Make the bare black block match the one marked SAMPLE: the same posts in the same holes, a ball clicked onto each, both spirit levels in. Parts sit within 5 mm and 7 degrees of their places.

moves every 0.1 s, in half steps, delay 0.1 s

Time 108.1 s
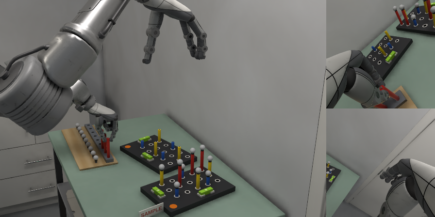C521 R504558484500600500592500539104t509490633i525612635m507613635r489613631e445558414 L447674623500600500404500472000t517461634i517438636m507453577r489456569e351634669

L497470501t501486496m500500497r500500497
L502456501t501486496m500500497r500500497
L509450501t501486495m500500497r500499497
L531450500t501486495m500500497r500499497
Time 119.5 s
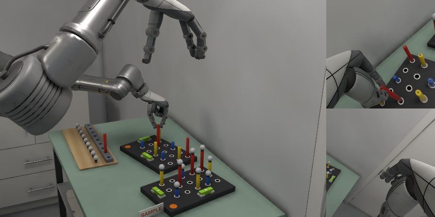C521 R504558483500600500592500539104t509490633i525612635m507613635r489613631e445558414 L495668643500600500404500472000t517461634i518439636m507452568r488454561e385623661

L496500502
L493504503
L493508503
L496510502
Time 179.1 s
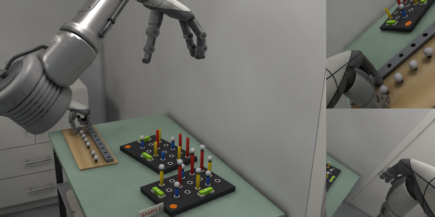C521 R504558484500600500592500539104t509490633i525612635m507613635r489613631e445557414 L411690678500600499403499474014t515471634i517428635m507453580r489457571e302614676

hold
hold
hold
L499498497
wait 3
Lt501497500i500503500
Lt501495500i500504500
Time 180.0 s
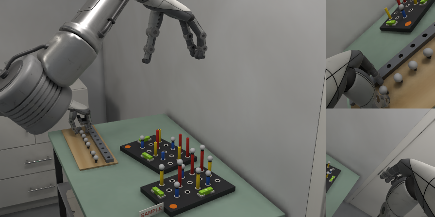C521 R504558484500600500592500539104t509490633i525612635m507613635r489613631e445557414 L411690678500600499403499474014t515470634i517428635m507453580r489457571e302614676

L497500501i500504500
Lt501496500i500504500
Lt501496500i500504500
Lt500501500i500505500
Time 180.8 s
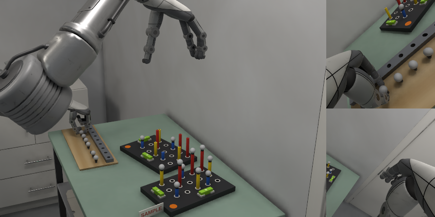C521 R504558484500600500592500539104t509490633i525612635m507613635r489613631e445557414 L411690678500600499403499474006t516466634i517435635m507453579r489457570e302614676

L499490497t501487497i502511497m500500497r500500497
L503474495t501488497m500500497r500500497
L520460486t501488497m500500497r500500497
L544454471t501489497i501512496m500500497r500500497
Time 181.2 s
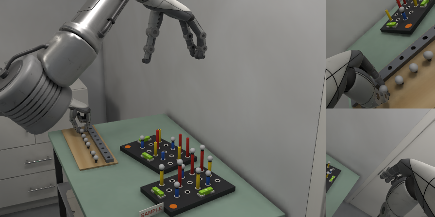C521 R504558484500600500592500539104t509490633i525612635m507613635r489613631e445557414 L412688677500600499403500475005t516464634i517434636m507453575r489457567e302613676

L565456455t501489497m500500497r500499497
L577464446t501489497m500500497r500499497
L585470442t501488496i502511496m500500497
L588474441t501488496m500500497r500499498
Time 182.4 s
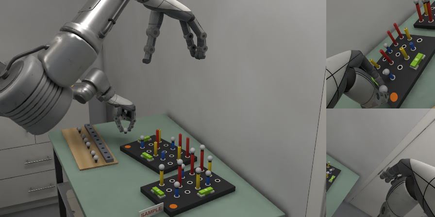C521 R504558484500600500592500539104t509490633i525612635m507613635r489613631e445558414 L465672642499600499404499473005t516464634i517435635m507452568r488453560e355632669

L586492440t501488496
L586494440t501488496
L585496442499498497500t501489497e592496446
L584498443t501489497e588490444
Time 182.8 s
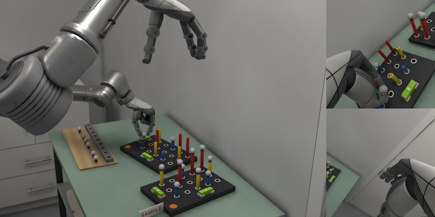C521 R504558483500600500592500539104t509490633i525612635m507613635r489613631e445557414 L484671629499600499404499473005t516464634i517435635m507452568r488453560e376634659

L575504450t501489497
L557510460t501488497
L533516476t501488497
L512518491t501488497
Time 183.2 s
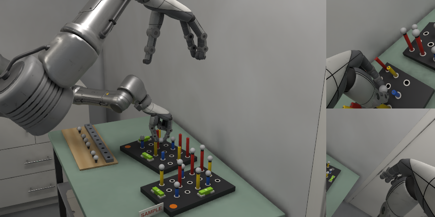C521 R504558483500600500592500539104t509490633i525612635m507613635r489613631e445557414 L498672620499600499404499472005t516464634i517435635m507452568r488453560e392633648

L499518502t501488496
Lt501488496
Lt501488496
Lt501489497
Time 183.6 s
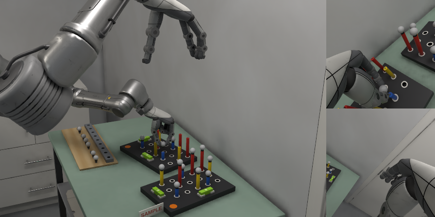C521 R504558484500600500592500539104t509490633i525612635m507613635r489613631e445557414 L500675619500600499404499472005t516464634i517435635m507452568r488453560e393634645

Lt501489497
L497498501t501489497
Lt501488496
L496498502t501488496
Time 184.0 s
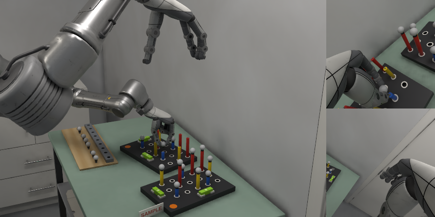C521 R504558483500600500592500539104t509490633i525612635m507613635r489613631e445557414 L500676618500600499404500472005t516464634i517435635m507452568r488453560e393634645

Lt501488497
Lt501489497
Lt501489497
Lt501488496
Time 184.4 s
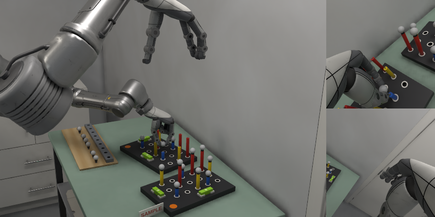C521 R504558483500600500592500539104t509490633i525612635m507613635r489613631e445557414 L500676619500600499404500472005t516464634i517435635m507452568r488453560e393634646

Lt501488496
L496506502t501488496
L496514502t501489497
L496518502t501489497
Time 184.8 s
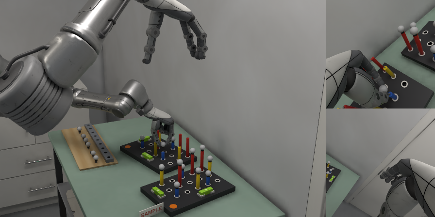C521 R504558483500600500592500539104t509490633i525612635m507613635r489613631e445557414 L499677619500600499404500472005t516464634i517435635m507452568r488453560e392634645

L497514501t501488497
L496510500t501488497
L496508500t501488497
L497506501t501488496
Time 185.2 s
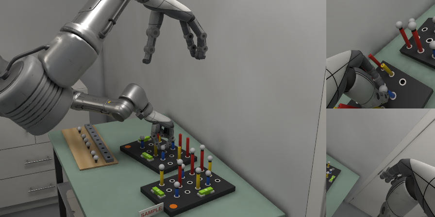C521 R504558483500600500592500539104t509490633i525612635m507613635r489613631e445557414 L499680619500600499404500472005t516464634i517435635m507452568r488453560e392636645

L496506502t501488496
L496506502t501488496
L497504501t501488497
Lt501489497
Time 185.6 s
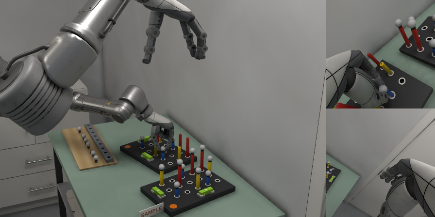C521 R504558483500600500592500539104t509490633i525612635m507613635r489613631e445557414 L499681619500600499404500472005t516464634i517435635m507452568r488453560e391636644

L497502501t501489497
Lt501488496
Lt501488497
Lt500491498i501508498
Lt500497499i500503499
L497500501t500501500i500499500
L497498501
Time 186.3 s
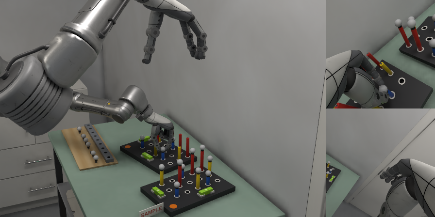C521 R504558483500600500592500539104t509490633i525612635m507613635r489613631e445557414 L499681619500600499404500472006t516465634i517434635m507452568r488453560e392636644

Lt500501500i500499500
L497496501t500501500
L496492502t500503500i500497500
L493476503t499505500i500496500
L485462505m500500502r500501503
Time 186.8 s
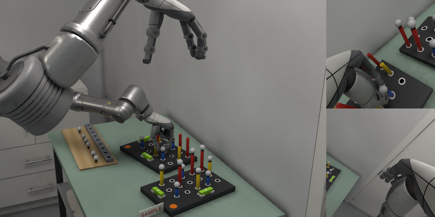C521 R504558483500600500592500539104t509490633i525612635m507613635r489613631e445557414 L499681619500600499404500472009t516467634i517432635m507452568r488453560e392636644

L460456515t500502500m500501506r500501505
L429458527m499500507r500501506e455492550
L407466537m500501505r500501506
L395478541500502500500i499500500m500500502r501501505
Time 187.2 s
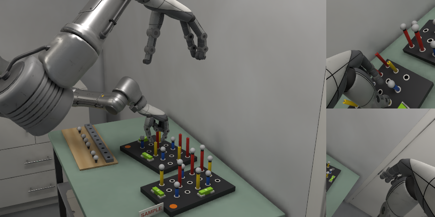C521 R504558483500600500592500539104t509490633i525612635m507613635r489613631e445557414 L492673622500600499404500472014t515471634i517428635m507453573r489454565e386635651

L390488543m500500502r501502504
L390494543501502503500m500500502
L390500543m500500502r500501502
L391506541m500500502e397486545
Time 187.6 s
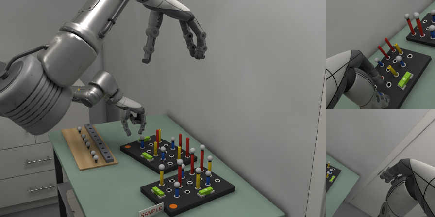C521 R504558484500600500592500539104t509490633i525612635m507613635r489613631e445558414 L469669630501600500404501473014t515471634i516428635m507453576r489456570e366636663

L390510543499502502500m499500502e391482541
L390512543m499500502e389480533
L390518543m500500502e386476526
L393524540499502502500m500500502
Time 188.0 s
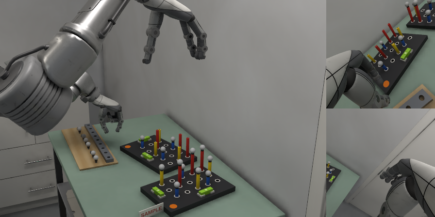C521 R504558484500600500592500539104t509490633i525612635m507613635r489613631e445558414 L446671639501600500404501474014t515471634i516428635m507453578r489456571e342633672

L403534537
L416542530
L445542520
L475536510
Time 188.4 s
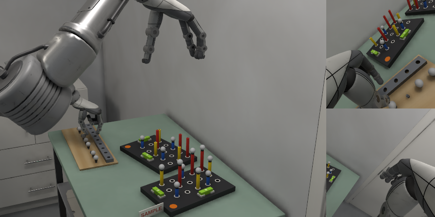C521 R504558484500600500592500539104t509490633i525612635m507613635r489613631e445558414 L426678647500600499403500475014t515471634i516428635m507453580r489456571e319628674

L493520503
hold
hold
hold
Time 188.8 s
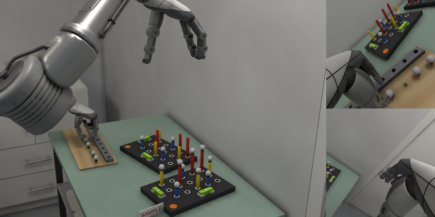C521 R504558484500600500592500539104t509490633i525612635m507613635r489613631e445558414 L423683648500600499403500475014t515471634i516428635m507453580r489456571e315629673

L497516501
L497534501
L497534501
L500522500
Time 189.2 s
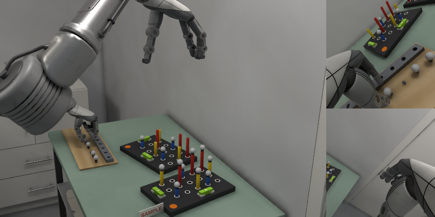C521 R504558484500600500592500539104t509490633i525612635m507613635r489613631e445558414 L423686648500600499403499475014t515471634i516428635m507453580r489456571e315631672

L500510500
L498502499
hold
hold
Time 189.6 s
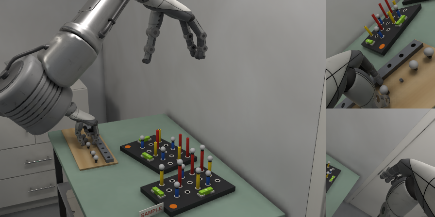C521 R504558484500600500592500539104t509490633i525612635m507613635r489613631e445558414 L423690648500600499403500475014t515471634i516428635m507453580r489456571e315632670

hold
hold
hold
L498500499
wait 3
Lt500496500i500504500
Lt501495500i501505500
Lt501495500i501506500
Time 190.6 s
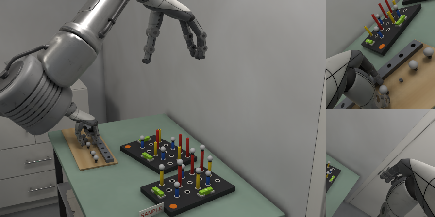C521 R504558484500600500592500539104t509490633i525612635m507613635r489613631e445558414 L423690648500600499403500475014t515471634i516428635m507453580r489456571e315633670

Lt501496500i501506500
Lt501496500i500505500
Lt500497499i500504499
Lt501492497i501507497m500500498r500500498
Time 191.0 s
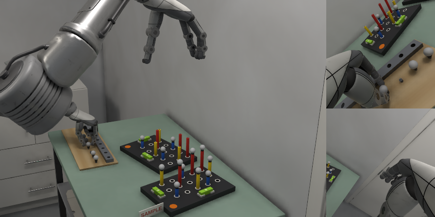C521 R504558484500600500592500539104t509490633i525612635m507613635r489613631e445558414 L423690648500600499403500475007t516466635i517434636m507453580r489456571e315633670

Lt501488496i502511496m500500496r500500497
L500490500t501488496r500500497
L504472500t501488497i502511497m500500497r500500497
L521454504t501488497m500500497r500500497
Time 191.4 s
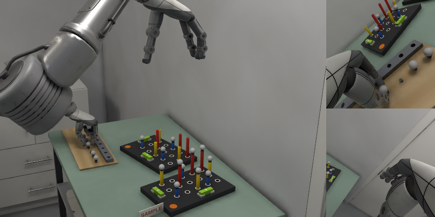C521 R504558484500600500592500539104t509490633i525612635m507613635r489613631e445558414 L423690648500600499403500475005t516465634i517435635m507453577r489456569e315632670

L551444508t501489497m500500497r500500497
L577444512t501489497i501512496m500500497r500500497
L592450514t501489497m500500497r500499497
L599458514500498500500t501489497m500500497r500499497e602492506
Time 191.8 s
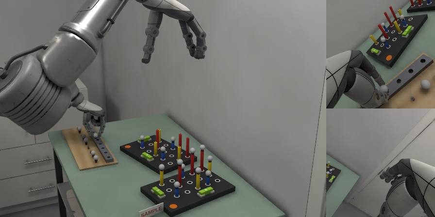C521 R504558484500600500592500539104t509490633i525612635m507613635r489613631e445558414 L433679650500600499403500474005t516465634i518435636m507453573r489456565e325630674

L602462513t501489497m500500497r500499497
L602464513501498498500t501488496m500500497r500499498
L603468516t501488496m500499498r500499498
L604474517501498498500t501488496m500499498r500499499
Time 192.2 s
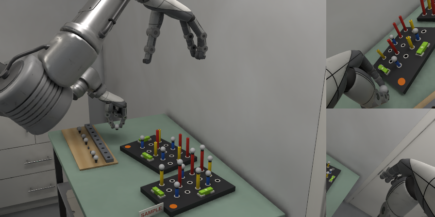C521 R504558484500600500592500539104t509490633i525612635m507613635r489613631e445557414 L456671653499600499404499473005t516465634i517435635m507453570r489455561e347628674

L606476515t501489497r500499499
L606480515t501489497
L606486515501498498500t501489497
L593492512t501488497
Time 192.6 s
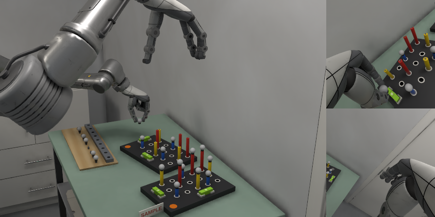C521 R504558484500600500592500539104t509490633i525612635m507613635r489613631e445557414 L476667656499600499404499473005t516465634i517435635m507452568r489454560e368625669

L573500512t501488497
L546510509t501488496
L518522504t501488496e521502485
L501522503t501489496
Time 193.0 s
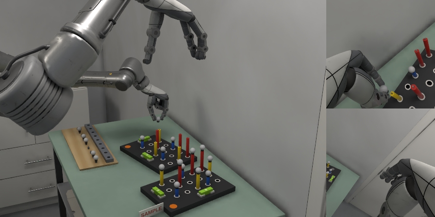C521 R504558483500600500592500539104t509490633i525612635m507613635r489613631e444557413 L496666658499600499404498472005t516465634i517435635m507452568r489454560e383623662

Lt501489497
Lt501489497
Lt501489497
Lt501488497
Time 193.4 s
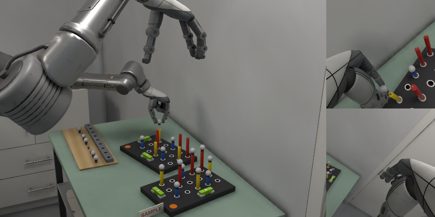C521 R504558484500600500592500539104t509490633i525612635m507613635r489613631e444557413 L496669658499600499404499472006t516465634i517435635m507452568r489454560e383623662

L497504501t501488497
L496514500t501488497
L496518500t501488496
L496516500t501488496
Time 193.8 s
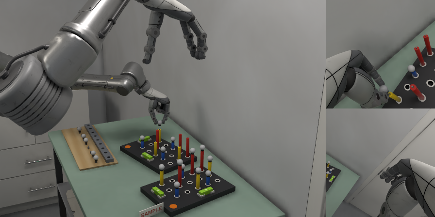C521 R504558483500600500592500539104t509490633i525612635m507613635r489613631e444557413 L496671658500600499404499472005t516465634i517435635m507452568r489454560e383624661

L497512501t501488496
L497510501t501489497
L497508501t501489497
L497506501t501489497
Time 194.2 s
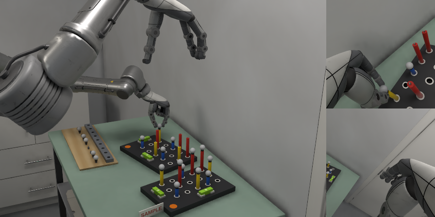C521 R504558483500600500592500539104t509490633i525612635m507613635r489613631e444557413 L496674658499600499404499472005t516465634i517435635m507452568r489454560e383626661

L497504501t501488497
L497506501t501488497
Lt501488496
Lt501489496
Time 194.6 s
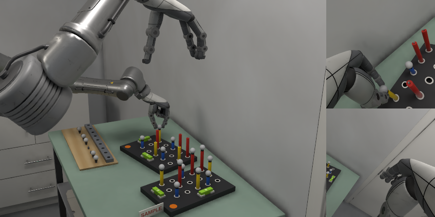C521 R504558483500600500592500539104t509490633i525612635m507613635r489613631e444557413 L496675658500600500404500472006t516465634i517435635m507452568r489454560e383626660

Lt501489496
Lt500489497
Lt500488497
Lt500494499i501506499
Lt500499500i500499500
L496500500t500501500
hold
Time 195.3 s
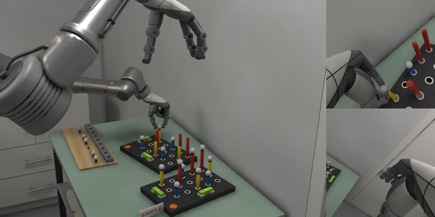C521 R504558483500600500592500539104t509490633i525612635m507613635r489613631e445557414 L496675658500600500404500472007t516466634i517434636m507452568r489454560e383626660

L496498502t500501500i500499500
Lt500501500
L497486501t499504500i499496500
L494470499
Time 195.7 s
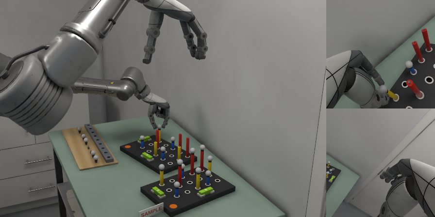C521 R504558484500600500592500539104t509490633i525612635m507613635r489613631e444557413 L496675658499600499404499472009t516467634i517432636m507452568r489454560e383626660

L476460502t500502500i500496500m500501503r500501503
L445458502i500498500m500501505r500501506
L415466502m500503506r500501506
L396480502500502500500m500500507r500501506
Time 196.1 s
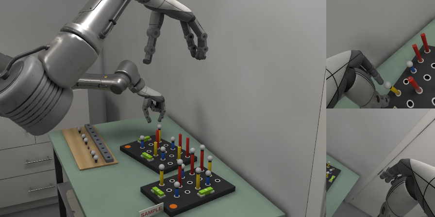C521 R504558483500600500592500539104t509490633i525612635m507613635r489613631e444557413 L489667658500600500404500472014t515470634i517428636m507453571r489455564e378625664

L387494501t500501500r500501505e405500540
L384502502m500499505r500501504e402496538
L387508501
L387512501498502503500r500501501
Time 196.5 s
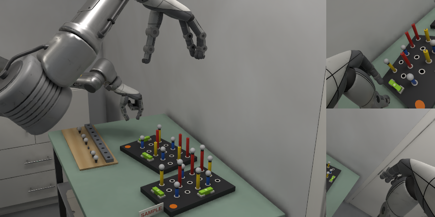C521 R504558484500600500592500539104t509490633i525612635m507613635r489613631e444557414 L465666658501600500404501472014t515471634i516428636m507453578r489456570e357625673

L385516500m500500502
L386520498499502502500
L388526499
L390532500499502502500
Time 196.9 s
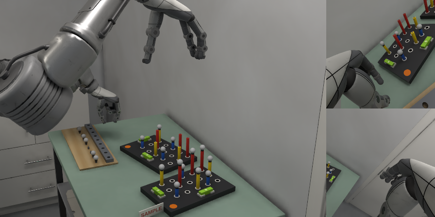C521 R504558484500600500592500539104t509490633i525612635m507613635r489613631e445558414 L445669658500600500404500473014t515471634i516428636m507454580r489457571e335624677

L397540500
L409548499
L433548499499502502500
L465540500
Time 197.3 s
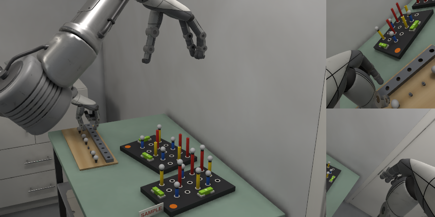C521 R504558484500600500592500539104t509490633i525612635m507613635r489613631e445558414 L424677658500600500403500474014t515471634i516428636m507453580r489457571e314622676

L488526500
hold
L498502499
hold
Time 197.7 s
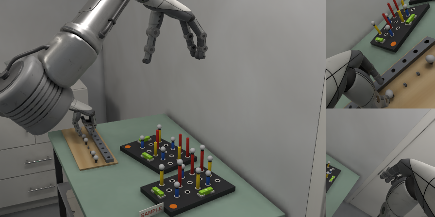C521 R504558484500600500592500539104t509490633i525612635m507613635r489613631e445558414 L420683658500600500403500475014t515471634i516428636m507453580r489457571e309623674

L496498500
hold
L497502501
L499516502
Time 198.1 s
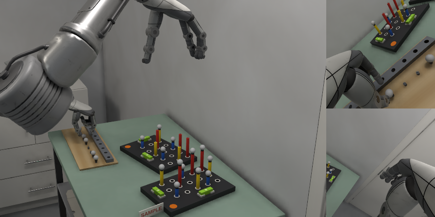C521 R504558484500600500592500539104t509490633i525612635m507613635r489613631e445558414 L419683658500600500403499475014t515471634i516428636m507453580r489457571e309623674

L497530501e502514492
L497530501e502514492
L497522501e501514494
L498512499e502510497
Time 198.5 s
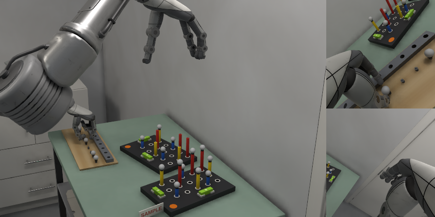C521 R504558484500600500592500539104t509490633i525612635m507613635r489613631e445557414 L419688658499600500403499475014t515471634i516428636m507453580r489457571e309625673

hold
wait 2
Lt501497500i500504500
Lt501496500i500506500
Lt501496500
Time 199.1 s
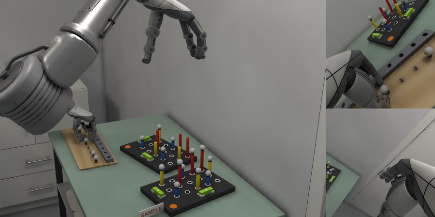C521 R504558484500600500592500539104t509490633i525612635m507613635r489613631e445558414 L419690658500600500403499475014t515471634i517429636m507453580r489457571e309626673

Lt500497500i500506500
Lt501497500i501506500
Lt500499500i500501499
Lt500496499i501505498m500500499
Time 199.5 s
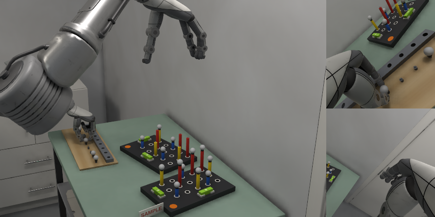C521 R504558484500600500592500539104t509490633i525612635m507613635r489613631e445558414 L419690658500600500403499475007t516467634i517435636m507453580r489457571e309626673

Lt500492498i501509497m500500497r500499497
Lt501488496i502512496m500500496r500500497
Lt501488496r500500497
L498490499t501488496i502512496m500500497r500500497
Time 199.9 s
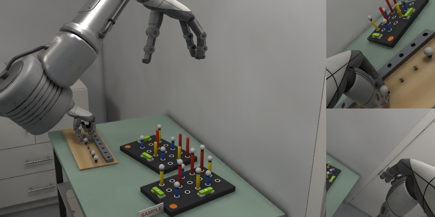C521 R504558484500600500592500539104t509490633i525612635m507613635r489613631e445558414 L419690658500600500403499475006t516466634i517436635m507453578r489456569e309626673

L502474497t501488497m500500497r500500497
L520460491t501488497m500500497r500500497
L546454479500502500500t501488497m500500497r500499497
L570454470
